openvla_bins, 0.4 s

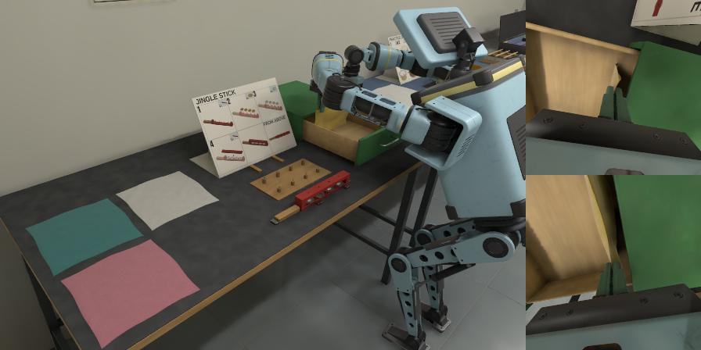R 384 -339 1794, -4 86 50, -68 -39 62, 2. L 249 -282 1679, -4 86 51, -69 -39 61, 2. Base. Camera 749, 3 -86 -51

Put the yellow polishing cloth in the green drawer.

139 148 125 134 125 133 9 139 148 125 135 125 133 11 128 128 128
